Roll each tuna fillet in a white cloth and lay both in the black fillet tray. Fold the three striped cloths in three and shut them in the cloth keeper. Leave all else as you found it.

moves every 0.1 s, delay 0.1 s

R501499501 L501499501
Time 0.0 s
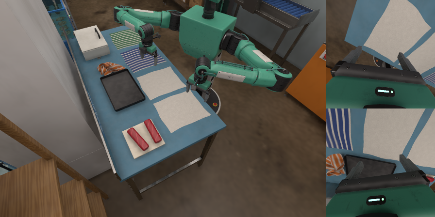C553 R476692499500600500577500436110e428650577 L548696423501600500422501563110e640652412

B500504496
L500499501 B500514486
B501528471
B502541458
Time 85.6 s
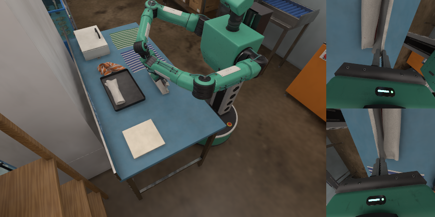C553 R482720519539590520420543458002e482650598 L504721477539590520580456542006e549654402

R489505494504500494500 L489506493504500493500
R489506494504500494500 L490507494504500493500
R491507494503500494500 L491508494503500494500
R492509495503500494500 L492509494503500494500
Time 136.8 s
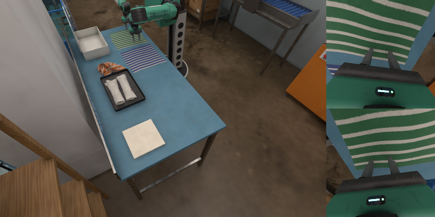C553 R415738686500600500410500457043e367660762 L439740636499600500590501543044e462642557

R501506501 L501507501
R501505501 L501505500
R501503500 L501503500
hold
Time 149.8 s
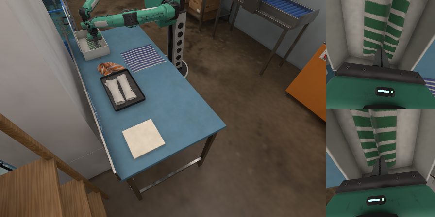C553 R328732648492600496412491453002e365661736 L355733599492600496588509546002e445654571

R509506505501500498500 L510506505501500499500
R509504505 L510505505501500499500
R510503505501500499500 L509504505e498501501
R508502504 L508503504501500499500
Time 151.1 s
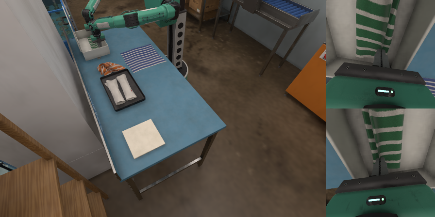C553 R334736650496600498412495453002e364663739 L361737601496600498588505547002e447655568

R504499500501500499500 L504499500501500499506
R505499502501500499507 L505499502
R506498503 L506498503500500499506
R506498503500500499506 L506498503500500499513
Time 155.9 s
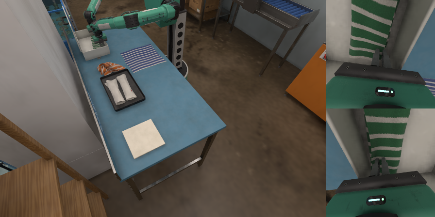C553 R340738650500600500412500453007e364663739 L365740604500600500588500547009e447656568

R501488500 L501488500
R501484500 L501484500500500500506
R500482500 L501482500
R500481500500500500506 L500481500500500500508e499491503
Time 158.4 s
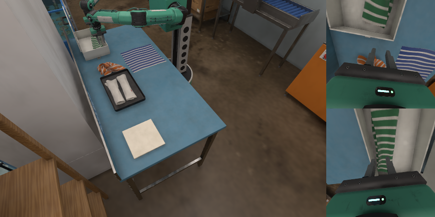C553 R351708625500600500412500452031e379650716 L377710580500600501588500547030e463642547

hold
hold
hold
hold
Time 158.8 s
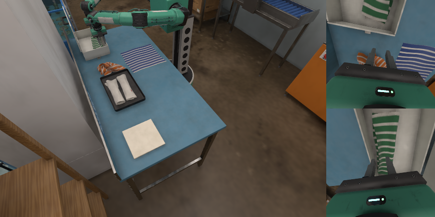C553 R352709624500600500412500453031e381650713 L377710578500600500588500547030e464642545

hold
hold
hold
R507498499 L508497499
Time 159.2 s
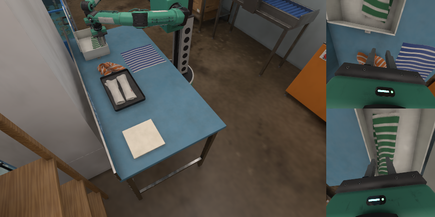C553 R353709623500600500412500452031e381650712 L378709577500600500588500547030e465642544

R514496497500500500503 L515495497500500500503
R521494496 L522494494
R524494495 L526494494
R528495495 L530493493
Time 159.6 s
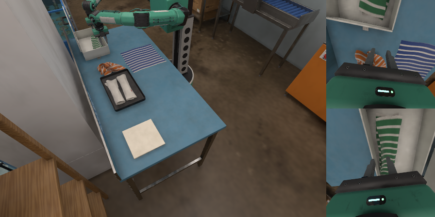C553 R357707622500600500412500453034e381649713 L383708576500600500588500547033e469640540

R531495494 L533493492e524492482
R534494494 L536494492e526492482
R536494493500500500503 L538494492500500500504e528494482
R538495493 L540494492e530496481
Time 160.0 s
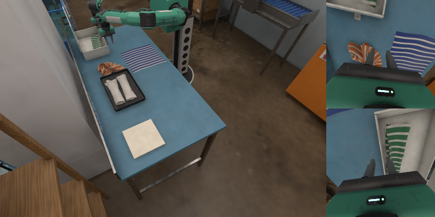C553 R370706619500600500412500453034e381647712 L397706573500600500588500547033e480636532

R538496493 L540494492e530497482
R538496494 L539495492e530498484
R537497495500500500504 L538497493500500499503e529499486
R535497495 L537497494
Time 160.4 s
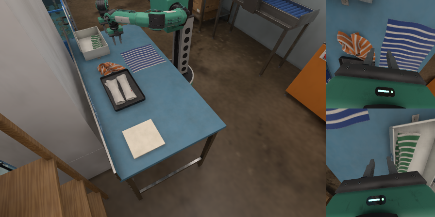C553 R386704616500600500412500453037e382644709 L414704569499600500588500547037e494634523

R534498495 L535498494
R534500496 L534500495
R535503497 L535502496499500500500
R538506498 L536506497e529504490
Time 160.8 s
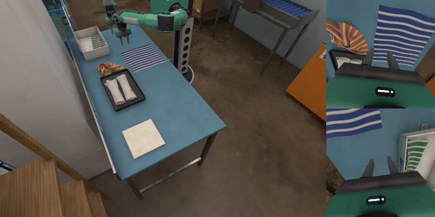C553 R401704613499600500412500453041e383642705 L429704566500600500588500547040e507635518

R540509498e503498484 L538510497e530506491
R541511498 L540512497e532510490
R542513498 L540514497e533514490
R542515498 L540516498e532514492
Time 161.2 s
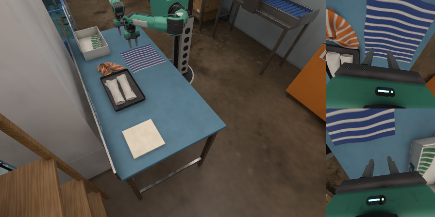C553 R418708612499600500412500453041e385641698 L445708564499600500588501547040e522638513

R541516498 L539517498e533516493
R539516499 L537517498e532516495
R537516499 L535517498e531517496
R534515500 L532515499e529515498
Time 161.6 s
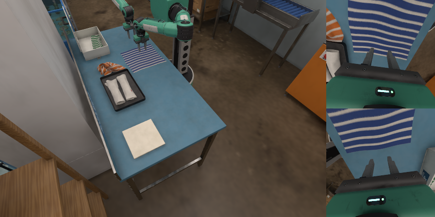C553 R435715610500600500412500453041e387643687 L462715562500600500588500547040e537645510

R531514500 L530515500
R526512500 L525513500
R522510500 L520511500
R516507501 L514507500
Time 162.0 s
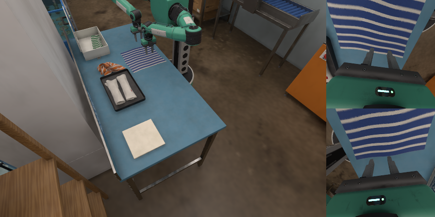C553 R449721609500600500412500453041e390645678 L475722562500600500588500547040e549651509

R509504501 L509504501
R504501501 L504501501
hold
hold
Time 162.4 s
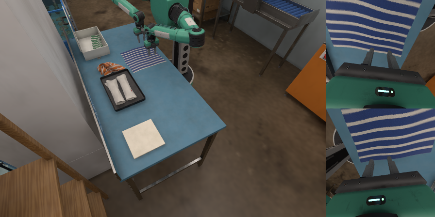C553 R454724609500600500412500453041e391646674 L479724561500600500588500547040e554654509

hold
hold
hold
R500499502
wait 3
R500505501 L501505501
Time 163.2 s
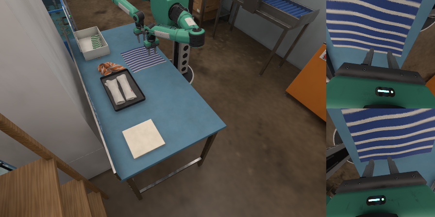C553 R453723609500600500412500453041e391646674 L479724561500600500588500547040e554654509

R501511501 L502510501
R501516501 L503515501
R501518501 L503518501
R500519501 L503520501
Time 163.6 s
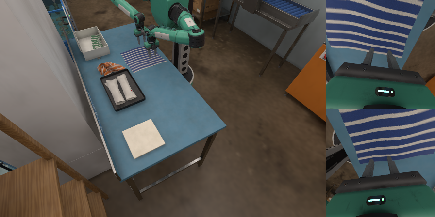C553 R454728609500600500412500453041e391649673 L479729561500600500588500547040e554656509

R500518501 L502518501
R501514501 L502514501
R501510501 L502509502
L501504501
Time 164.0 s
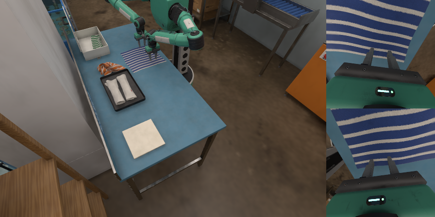C553 R453736609500600500412500453041e391653672 L480737561500600500588500547040e553659508

hold
hold
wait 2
R500502501 L500501502
R500504501 L500504502
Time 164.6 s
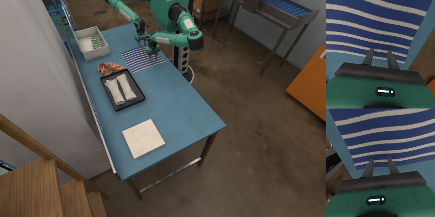C553 R454737609500600500412500453041e391654672 L480738561500600500588500547040e553659508

R501506502 L500506501
R501506502 L501506500
R500507501 L501507501
R500507501 L501507501
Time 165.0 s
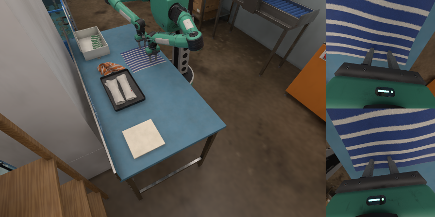C553 R454740609500600500412500453041e391656671 L480740561500600500588500547040e552660508

R500505501 L500505501
R501503501 L500503501
hold
hold
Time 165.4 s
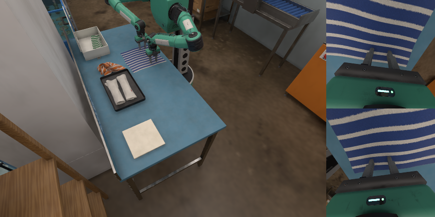C553 R454741609500600500412500453040e391657671 L481743561500600500588500547040e551660508

hold
R499502501500500500497 L499501501500500500497
R499502500500500500491e499498501 L498501500500500500492
R498502500
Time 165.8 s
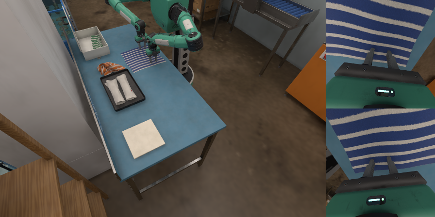C553 R453741609500600500412500453032e391657671 L480743561500600500588500547032e551660508

R498502500500500500497 L498501500500499500496
R498502500 L498501499
R498502500500500500495 L498501499500500501496
R497502500 L498501500
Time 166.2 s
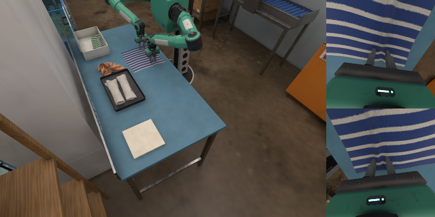C553 R453741608500600500412500453024e391656671 L480743561500600500588500547025e550660508

R497502500500500500496 L498501500500500500496
R497502500
R498502500500500500496 L498501499500500500495
R498502500 L498501499
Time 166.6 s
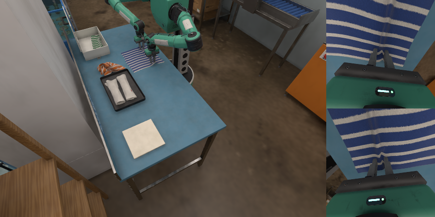C553 R452741608500600500412500452017e391656671 L479743560500600500588500547016e550660508

R498502500500500500495 L498501499499500500495
R497502500
R497502501500500500497 L498501500500500500497
R498502501 L498501499
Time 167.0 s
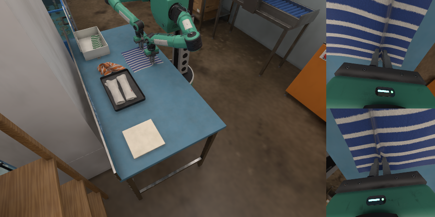C553 R451741607500600500412500452009e391657672 L478743560500600500588500547008e549660508

R498502500500501501497 L498501499500500500497
R497502500 L498501499
R497502500500500500495 L498501499
hold
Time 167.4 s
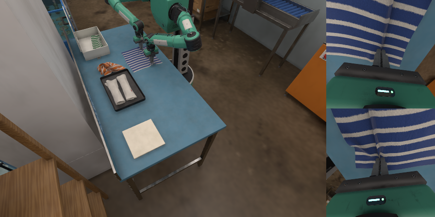C553 R450741607500600500412500453002e391656672 L477743560500600500588500547002e549660508

R498502501 L499501500
R498502501 L499501500
hold
hold
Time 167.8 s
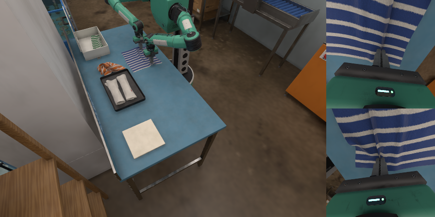C553 R450741607501600500412500452002e390657672 L477743559500600500588500547002e548660508

hold
R497497501 L498496499
R495492500 L496491498
R494486499 L494485498
R493481498 L494480498
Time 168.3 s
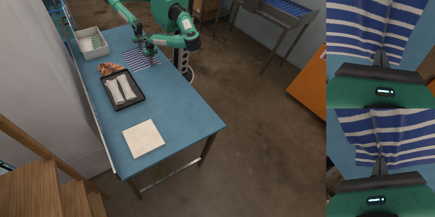C553 R448739606501600500412500453002e390656673 L475740559500600501588499547002e548659508

R491477498 L493476498
R490476498 L491475497
R490474498 L490474496
R489474498501501501500 L489473497
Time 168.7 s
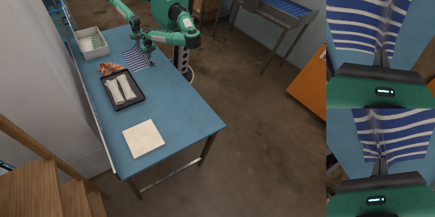C553 R444730605500600500412500453002e390651676 L471730557500600500588500547002e548656508

R489474499 L489473498
R488474501 L488473500
R485472505 L486472505
R482471509 L483471509
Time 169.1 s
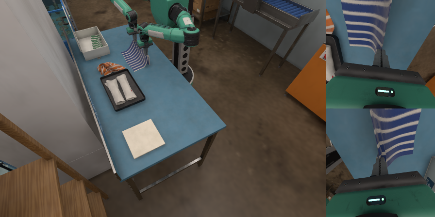C553 R439718604500600500412500453002e389645679 L466719556500600500588500547002e545652508

R479469514e495484525 L480469514e474479503
R477468517 L478468517e470476505
R475468519 L476468519
R474470520500500500500 L474470520
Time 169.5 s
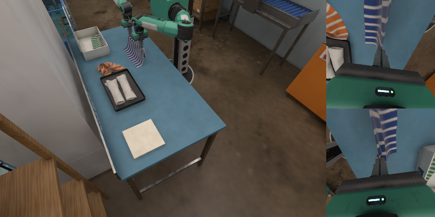C553 R430705610500600500412500453002e387639690 L457706562500600500588500548002e535644510

R473472520 L473472520
R472473519 L472473520500501500500
R470475521 L470474522e465479514
R468475524500500501500 L468475524e463478517
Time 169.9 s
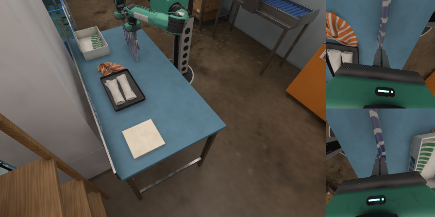C553 R418693618500600500412500453002e386635704 L445694570500600500588500547002e521635514

R466475528 L465475528499500501500e460480519
R464476529500500501500 L463475530e458482522
R461476530 L462476530499500501500e458484525
R460477530500500502500 L461478530499500502500e459486527
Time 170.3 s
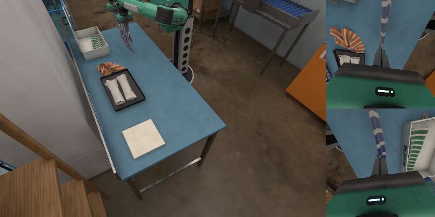C553 R403683630499600499412499453002e385633720 L429683582500600499588501547002e504626523

R460479529499500502500 L460480529e460488528
R460481527499500502500 L460481528500500502500e462490529
R461484524499500502500 L461484525500500502500e466493529
R462486521 L462486521499500502500
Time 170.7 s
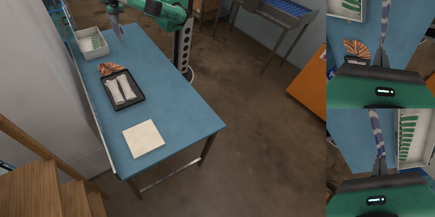C553 R385674642497600498412496453002e387634734 L412675594498600498588503547002e487620535

R463488517500500502500 L463489516499500503500
R463490513499500503500 L463491513499500503500
R461492510499501504500e501500505 L461492510499500503500
R459492509499501503500 L459493509498500503500
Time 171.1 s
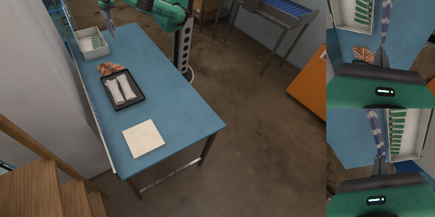C553 R368670650494600496412493453002e388636741 L395670602495600497588506547002e475619547

R459492507498500504500 L460494507498500504500e474503530
R461493506498500504500 L461494505498500504500e477504529
R465494504499500504500 L465495503498500504500e479506526
R470495501499500504500 L469497500498500504500e481507523
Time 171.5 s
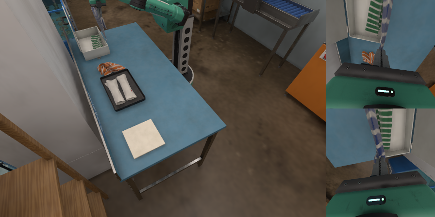C553 R350667653490599494412488454002e388636741 L377668605490599494588511547002e464620560

R477498497498500504500 L476499497499500504500e487507516
R483500496498500503500 L483500495499500503500
R488504495499500503500 L488504495498500503500
R490509495499500503500 L489510495498500503500
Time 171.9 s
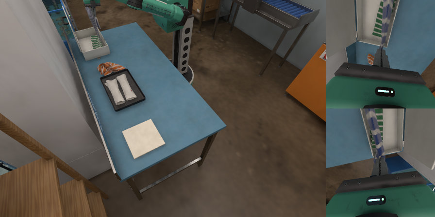C553 R340667653486599492413484454002e387636739 L367668605486599492587516546002e459622568

R490514495499500503500 L490515495499500503500
R490518495498500503500 L490518494499500503500
R492520496498500503500 L492520495499500503500
R494520497 L493520496499500503500
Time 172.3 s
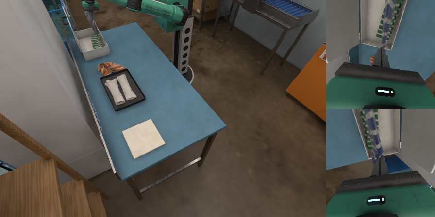C553 R335674651482598490414479454002e386639738 L362675602482598490587520546002e456626568

R495518497499500502500 L495519497499499502500e495509501
R496516497499500502500 L496517497499499502500e496507502
R497512498 L498512498
R499507499499500501500 L499507498499500501500
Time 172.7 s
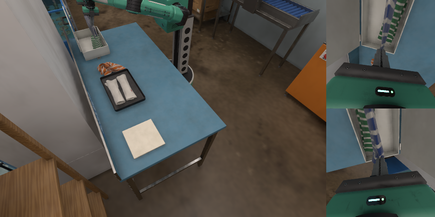C553 R332682650479597489414477454002e385643738 L359683601479597489586523546002e455629567

R501502499 L500502499
R502500500500500501500 L502500500
hold
R501498499
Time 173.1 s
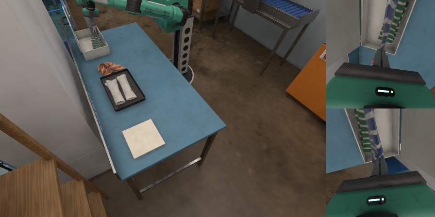C553 R332684650478597489414475454002e384644739 L358685601479597488586524546002e455630567

hold
hold
R502499499 L502499499
R503498498
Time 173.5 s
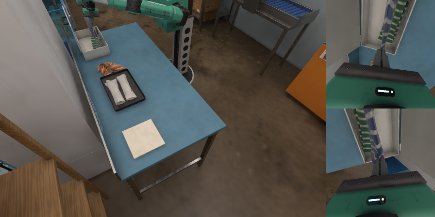C553 R332684649478597489414476454002e384644739 L358685601479597488586524546002e455630567

L502498499
L502498499
hold
hold
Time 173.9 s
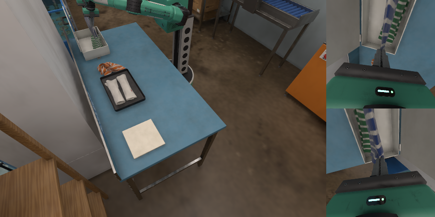C553 R332683649478597489414476454002e384644738 L358685601479597488586524546002e455630567

hold
hold
hold
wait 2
R501504499499500501500 L501504499500500501500
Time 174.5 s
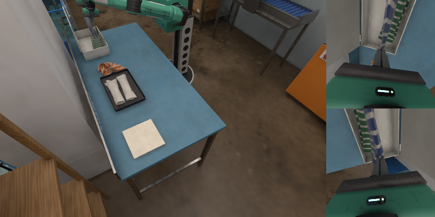C553 R332683649478597489414476454002e384644738 L358685601479597488586524546002e455630567

R500509499499500502500 L501509499499500502500
R499512499499500503500 L500513498498500503500
R498512498498500504500 L498513497498500504500
R497511497498500504500 L497512496498500504500
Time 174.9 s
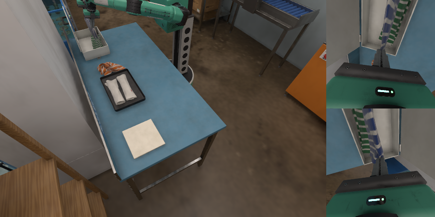C553 R331687649476596488415473455002e384646739 L358688601476596487585527545002e455631566

R496509496498500504500 L496510496498500504500
R494508495498500504500 L494508495498500503500
R492508495498500504500 L492507495498500503500
R490507494498500503500e498503494 L490507494498500504500e495505505
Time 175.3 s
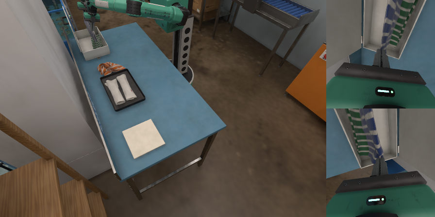C553 R329692647471594485417467456002e384648740 L355693599471595484583533544002e454633565

R489507493498500504500e498502493 L489507493498500504500
R489507492498500504500 L490508492498500504500
R489509492498500504500 L490510493498500504500
R489511493498500504500 L489511492498500504500
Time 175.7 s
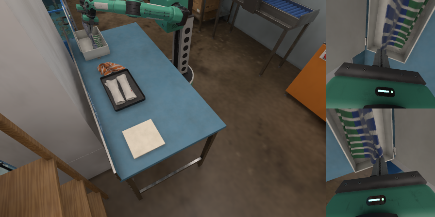C553 R324696644466592482418462457002e383650738 L350697596466592482582538543002e453635566

R489513493497500505500 L488513493498500505500
R488514493497500505500 L488515492498500505500
R488516492498500505500 L488516492497500505500
R488516492498500504500 L488516491497500504500
